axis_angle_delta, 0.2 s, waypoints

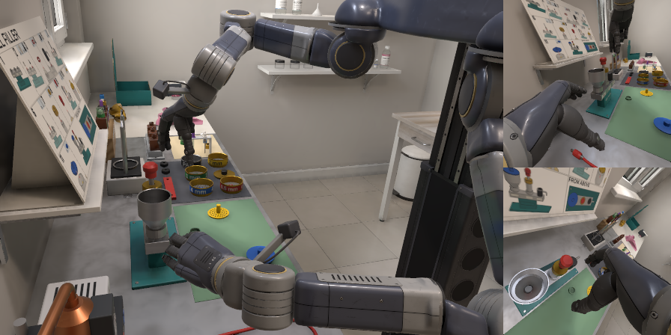R 489 -230 280, 1 0 -100, 44 -90 0, 84, tips 15 -3 124, 24 96 126, 7 97 126, -10 40 66, -22 39 60. L 470 45 174, -13 -66 -74, -67 61 -42, 96, tips 15 12 123, 21 -106 124, 4 -106 125, -13 -107 122, -28 -104 102. Base. Camera 582 624 619, -28 -87 -40, -96 29 5

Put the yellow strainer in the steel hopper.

right position: -2.8 -3.4 -2.3; rotation: 0.06 0.11 -0.99 2.7; gripper: 8.5; thumb: -0.1 -0.1 0.0; index: 0.0 0.1 0.0; middle: 0.0 0.0 0.0; ring: 0.0 0.0 0.0; little: 0.0 0.0 0.0
left position: 0.0 0.0 0.1
base: 0.0 0.0 0.0
